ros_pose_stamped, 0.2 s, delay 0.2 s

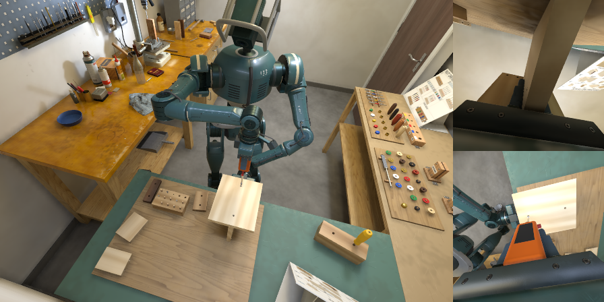R 467 -76 340, 1 1 -100, 92 -38 1, 42. L 497 -86 112, 92 -39 2, 39 92 0, 18. Base. Camera 976 -255 978, -66 14 -74, 15 99 5
right_pose: {position: {x: 0.4666, y: -0.0758, z: 0.3397}, orientation: {x: 0.832, y: 0.555, z: 0.006, w: 0.001}}
right_gripper: {position: 0.0418}
left_pose: {position: {x: 0.4974, y: -0.0861, z: 0.1123}, orientation: {x: 0.141, y: 0.687, z: -0.143, w: 0.698}}
left_gripper: {position: 0.0180}
base: {forward: 0.0000, left: 0.0000, turn_left: 0.000}

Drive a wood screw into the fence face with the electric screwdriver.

right_pose: {position: {x: 0.4671, y: -0.0768, z: 0.3193}, orientation: {x: 0.834, y: 0.552, z: 0.000, w: -0.004}}
right_gripper: {position: 0.0318}
left_pose: {position: {x: 0.4971, y: -0.0865, z: 0.1122}, orientation: {x: 0.141, y: 0.688, z: -0.143, w: 0.698}}
left_gripper: {position: 0.0009}
base: {forward: 0.0000, left: -0.0001, turn_left: 0.000}
